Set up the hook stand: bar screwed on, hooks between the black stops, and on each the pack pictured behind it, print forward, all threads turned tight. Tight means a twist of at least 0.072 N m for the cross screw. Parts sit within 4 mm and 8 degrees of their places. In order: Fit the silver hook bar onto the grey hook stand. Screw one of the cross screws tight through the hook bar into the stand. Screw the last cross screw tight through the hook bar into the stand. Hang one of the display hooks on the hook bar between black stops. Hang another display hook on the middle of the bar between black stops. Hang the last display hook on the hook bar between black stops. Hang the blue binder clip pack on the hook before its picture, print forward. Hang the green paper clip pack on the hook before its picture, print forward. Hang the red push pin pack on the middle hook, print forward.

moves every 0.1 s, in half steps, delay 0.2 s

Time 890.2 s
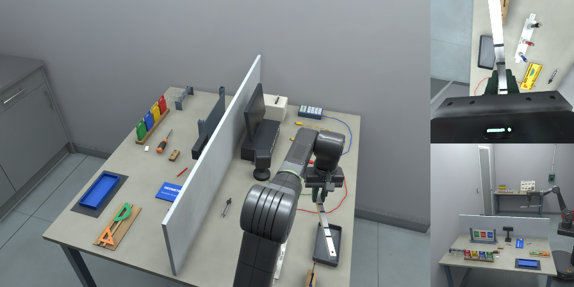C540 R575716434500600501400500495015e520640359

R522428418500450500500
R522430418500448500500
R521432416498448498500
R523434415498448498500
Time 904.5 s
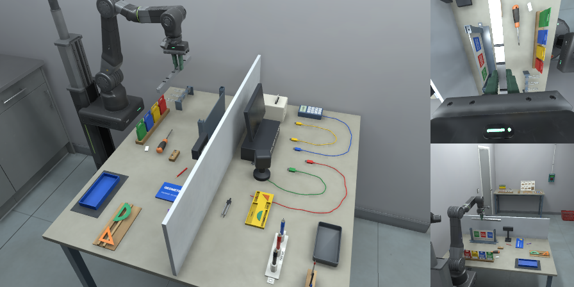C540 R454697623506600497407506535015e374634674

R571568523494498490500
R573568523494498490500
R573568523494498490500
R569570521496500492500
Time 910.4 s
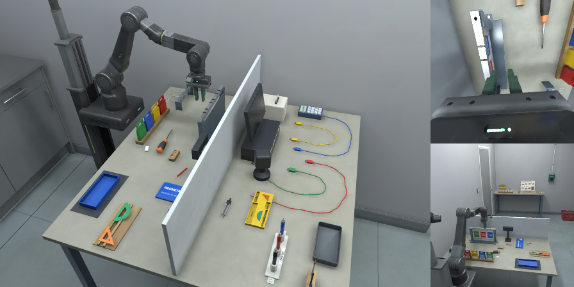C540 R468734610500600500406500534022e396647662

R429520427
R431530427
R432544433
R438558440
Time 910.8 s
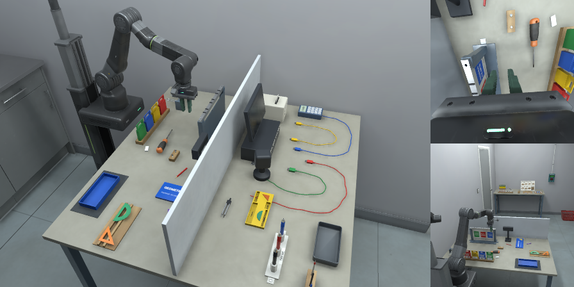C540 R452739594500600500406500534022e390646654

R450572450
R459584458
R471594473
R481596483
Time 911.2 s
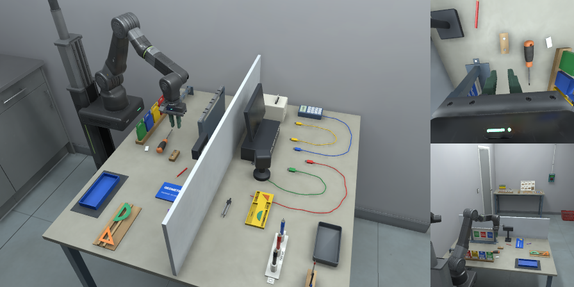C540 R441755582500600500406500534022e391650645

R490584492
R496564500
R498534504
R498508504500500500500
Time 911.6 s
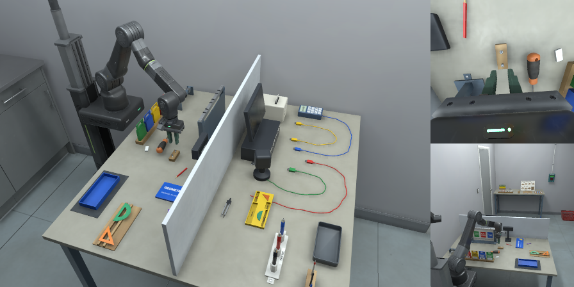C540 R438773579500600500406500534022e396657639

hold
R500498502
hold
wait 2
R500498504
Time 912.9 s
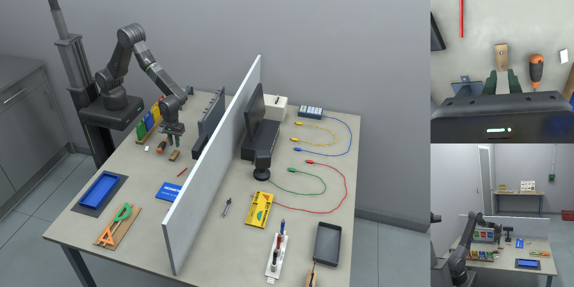C540 R438775580500600500406500534022e397658638

R498528504
R498522502
R500518502
R500512502
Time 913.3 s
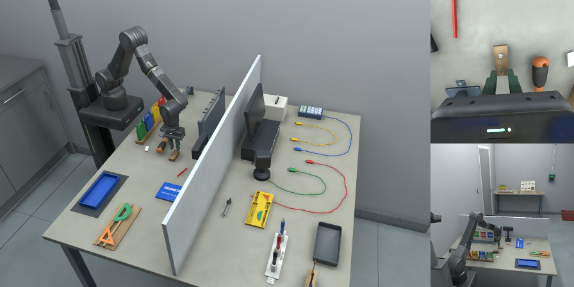C540 R438782580500600500406500534022e399661636

hold
hold
R498498502500500500478
hold
hold
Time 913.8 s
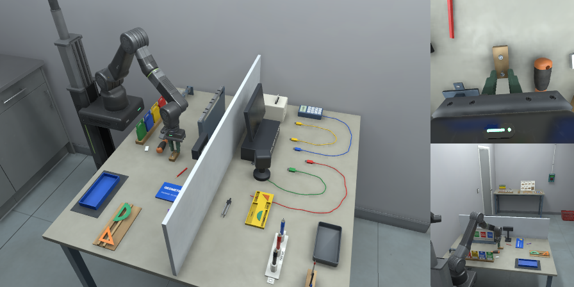C540 R438784580500600500406500534022e400662636

hold
hold
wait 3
R500470502
R500440502500498500500
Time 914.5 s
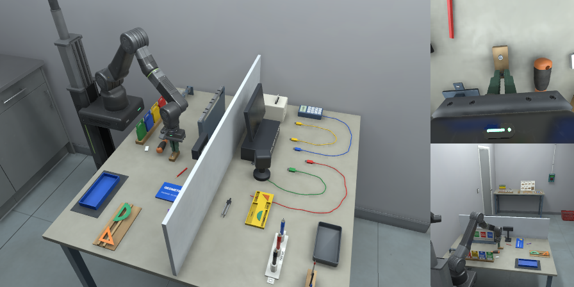C540 R438784580500600500406500534008e400662636

R498416502500484500500
R498404502500468500500
R500394502500462500500
R500390502500460500500
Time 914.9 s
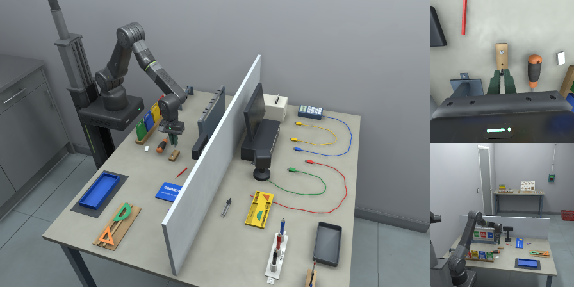C540 R438768580500600500402500522008e394654641

R502390506500458500500
R507392514500456500500
R521398531500452500500
R534410547500450500500
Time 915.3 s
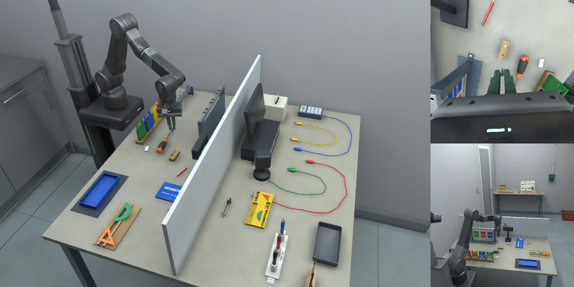C540 R439744581500600500401500490008e387647648

R548434566500452500500
R557456578500456500500
R563476586500460500500
R563492590500466500500
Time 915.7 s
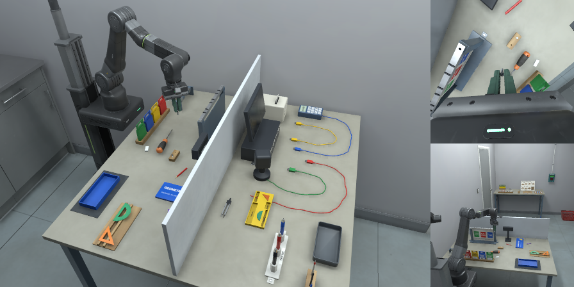C540 R450729594500600499411500455008e386643657

R565498590500468500500
R565500588502468498500
R565500588502468498500
R565500588500468500500
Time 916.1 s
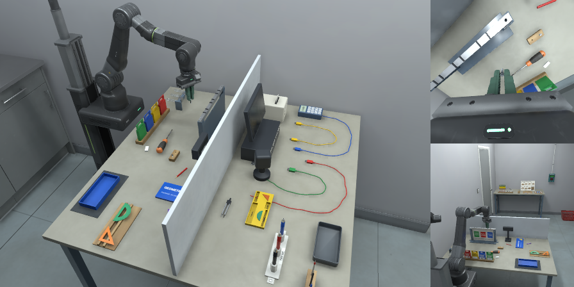C540 R464728614500600500425500433008e391643665

R565500588500468500500
R565500588500468500500
R565500588502468498500
R565500588502468498500
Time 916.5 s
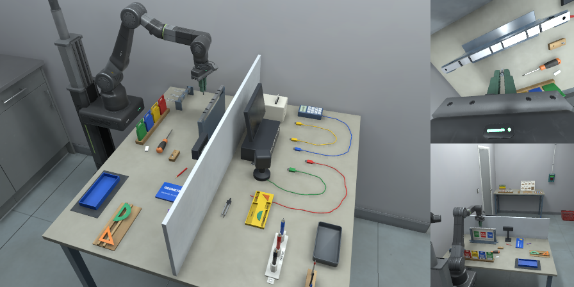C540 R479728633499600499444499417008e398646672

R563500588500470500500
R563502586500470500500
R551512572500478498500
R536518551502488498500
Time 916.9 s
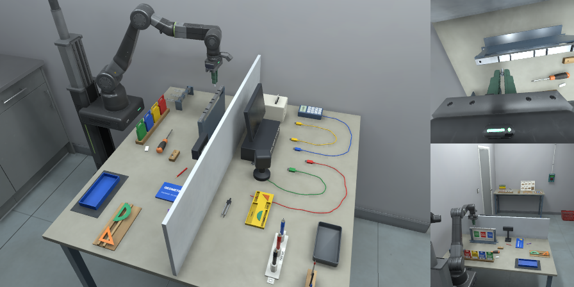C540 R494728652500600499466499406008e407651679

R519512527
hold
R498498498500500500500
R496496498
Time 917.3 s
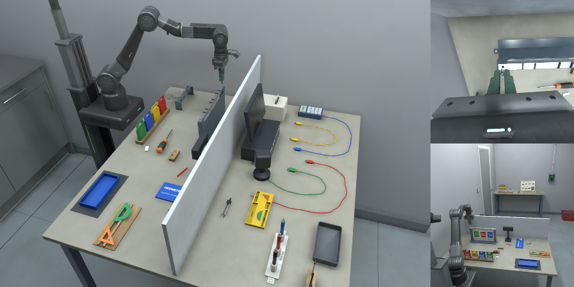C540 R499731660500600500471500404008e411654682

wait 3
R496498498
hold
R496498498
hold
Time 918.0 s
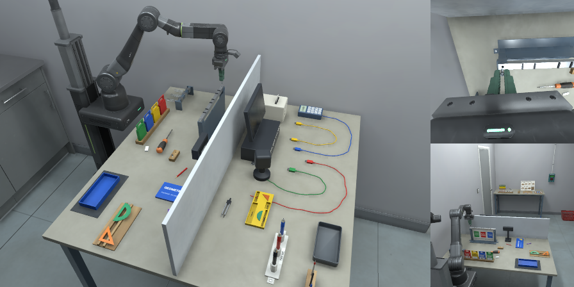C540 R499731659500600500471500404008e411654682

hold
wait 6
R496510500
R496520500
R498520500
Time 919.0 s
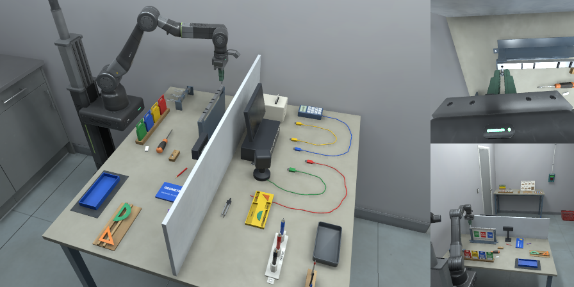C540 R499732659500600500471500404008e411654682

R498516500
R498516500
R496518498
R496520498
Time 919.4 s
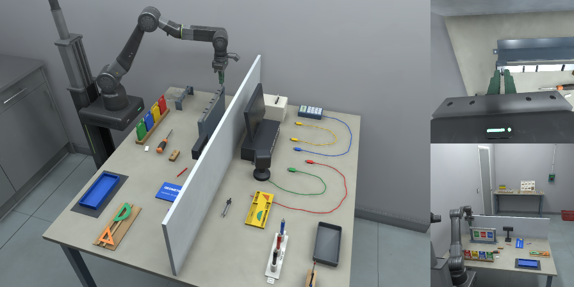C540 R499736659500600500471500404008e412655682

R498518500
R498510500
hold
R498500498
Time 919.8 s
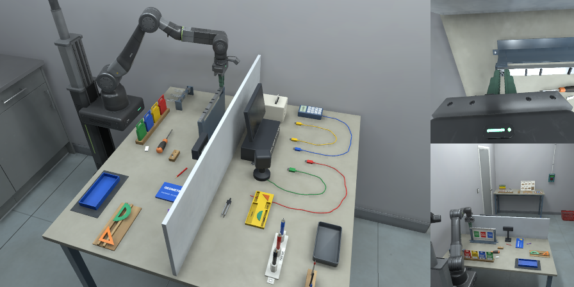C540 R499740659500600500471500404008e413656682

hold
R498500498500508500500
R498500498500544500500
R498500498500582500500
R498500498500600500500
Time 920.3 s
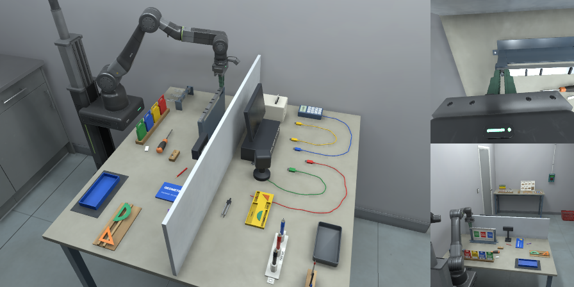C540 R499740659500600500464500407008e413656682

R498500498498602500500
R498500498498604500500
R498500498500604500500
R498500498500604500500
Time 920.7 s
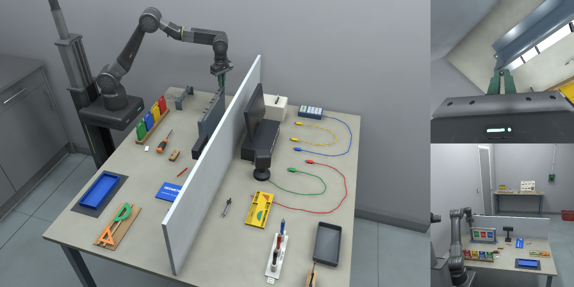C540 R499740659500600500411500454008e413656682

R498500498500604500500
R498500498498604500500
R498500498498604500500
R498500498500604500500
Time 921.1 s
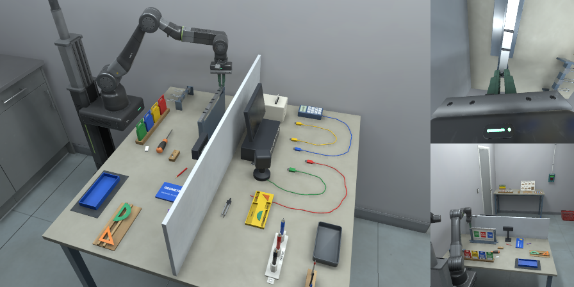C540 R499740659500600500405500531008e413656682

R498500498500604500500
R498500498500604500500
R498498498500604500500
R498498498500604500500
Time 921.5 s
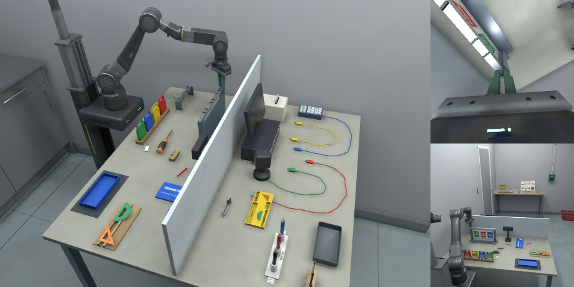C540 R499740659499600500454500589008e413656682

R498498498500602500500
R498498498500602500500
R498498498500604500500
R498498498498604500500
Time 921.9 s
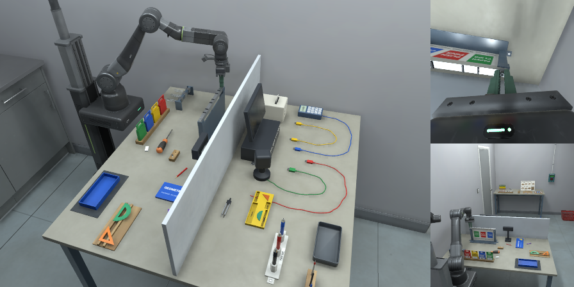C540 R499740659499600500529500596008e413656682

R498498498498604500500
R498498498500604500500
R498498498500602498500
R498498498500602500500
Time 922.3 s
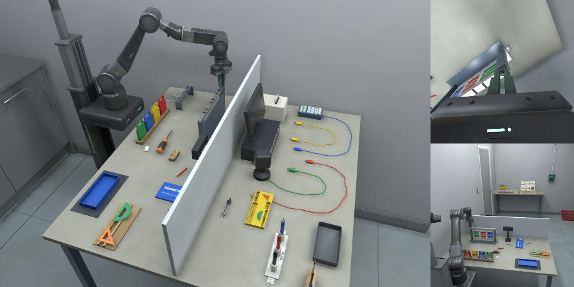C540 R499740659499600500588500547008e413656682

R498498498500602500500
R498498498498602500500
R498498498498602500500
R498498498500602500500
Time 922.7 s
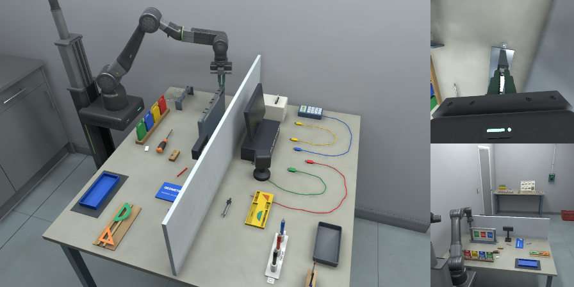C540 R499740659500600501596500471008e413656682

R498498498500604498500
R498498498498604500500
R498498498498594500510
R498498498500558500507
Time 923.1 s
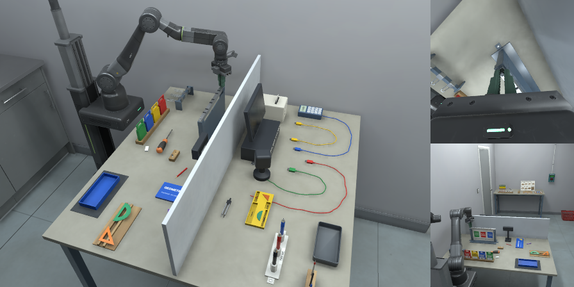C540 R499740659500600500547500412008e413656682

R498498498500520500500
hold
hold
R498498500500500498500
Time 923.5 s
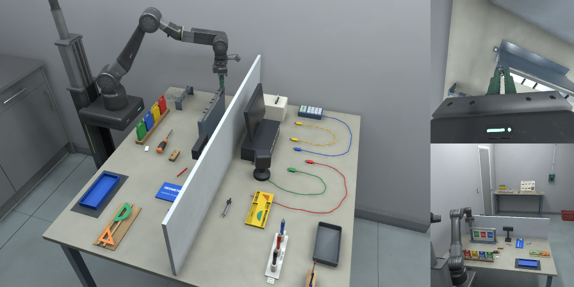C540 R499740659500600500513500401015e413656682

R496498500500492498500
R496498500500454500500
R498498500500412500500
R498500500500394500500
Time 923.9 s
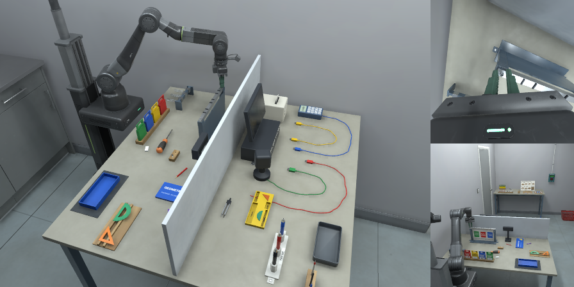C540 R499740659500600500520500402015e413655682

R498498500500392500500
R498498500500390500500
R498498500500390500500
R496498500500390500500
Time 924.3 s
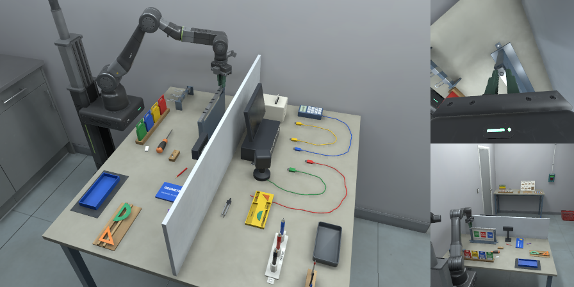C540 R499740659500600500584500446015e413656682

R496498500500390500500
R498498500500392500500
R498498500502392500500
R498500500502390500500
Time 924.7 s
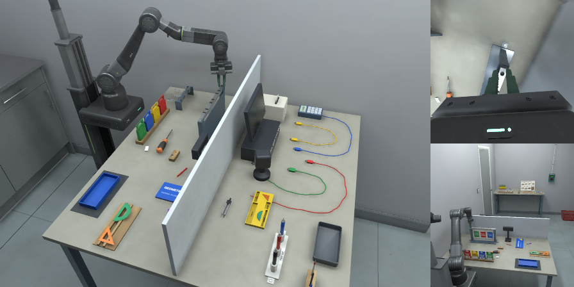C540 R499740659500600500597500526015e413656682

R498498498500390500500
R498498498500390500500
R496498500500390500500
R496498500500392498500
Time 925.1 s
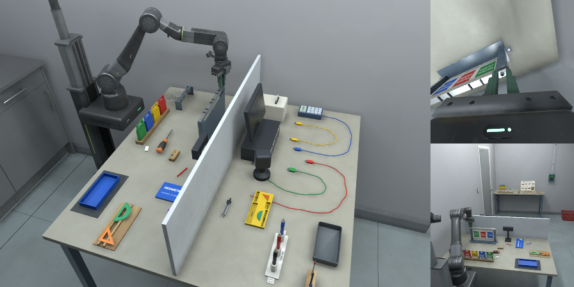C540 R499740659499600500546500589015e413656682

R498498500500392498500
R498498500500390500500
R498500500500390500500
R498498500500390500500
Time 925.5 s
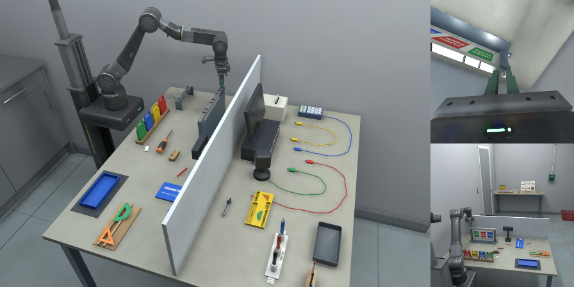C540 R499740659500600500465500594015e413656682

R498498500500390500500
R498498500500390500500
R498498500500392500500
R496498500500392498500
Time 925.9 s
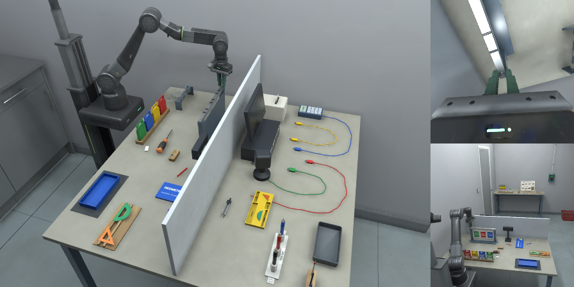C540 R499740659500600500407500537015e413656682

R496498500500390498500
R498498498500390500500
R498500498500390500500
R498500500500390500500
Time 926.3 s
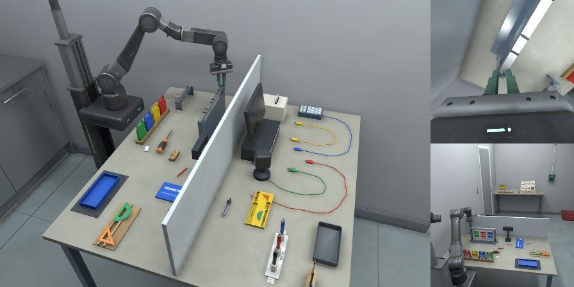C540 R499740659500600500410500456015e413656682

R498496500500398500500
R498498500500438500500
hold
R498498500500496498500
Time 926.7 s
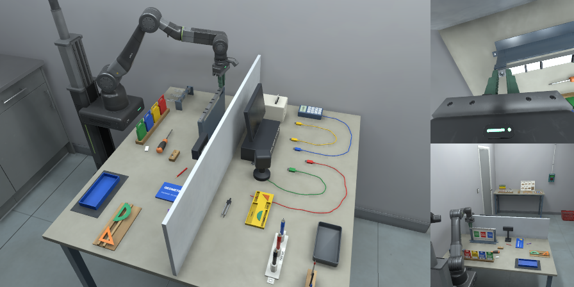C540 R499740659500600500465500406015e413656682

hold
R496498500
R496500500500502500485
hold
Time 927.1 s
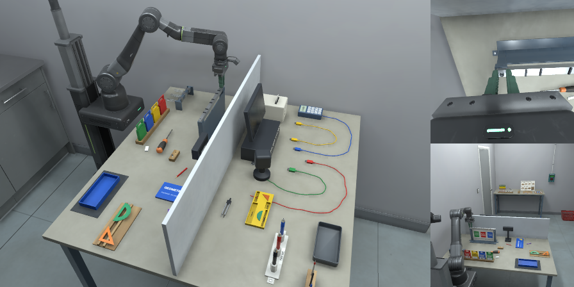C540 R499740659501600500469500405015e412655682

hold
hold
hold
hold
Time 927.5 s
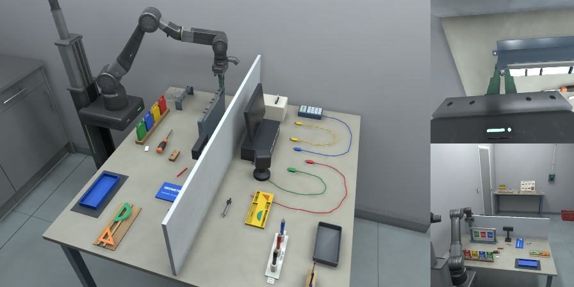C540 R499740659501600500469500405008e412655682

R498498498500508500500
R498498498500546500500
R498498498500586500500
R498498498500606500500
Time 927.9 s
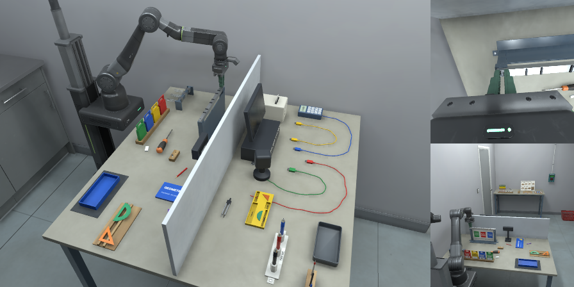C540 R499740659500600500455500411008e413655682

R498498498500610500500
R498498498500610500500
R498498498500608500500
R498498498500608500500
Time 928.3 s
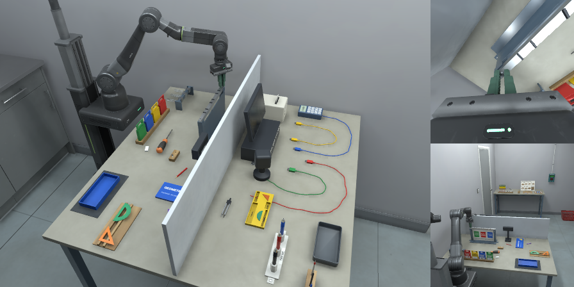C540 R499740659500600500404500472008e413656682

R498498498500610500500
R498498498500610500500
R498498498500610500500
R498498498500610500500
